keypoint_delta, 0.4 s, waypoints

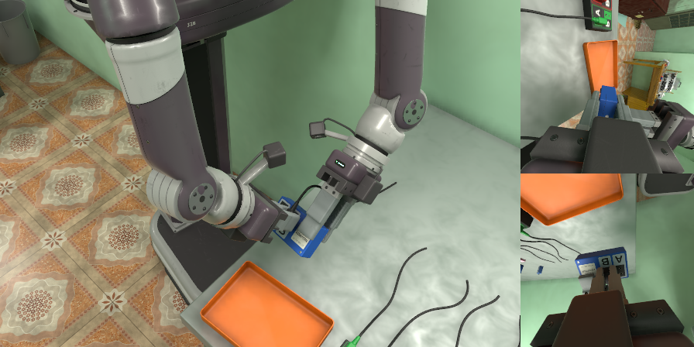R 40 579 403, 58 74 34, -62 13 77, 10. L 86 590 388, -52 66 -55, -58 -74 -34, 29. Camera 1519, 0 76 65, 100 0 0

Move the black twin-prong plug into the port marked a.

R497493497491502509503499493 L500500500506507504494492497
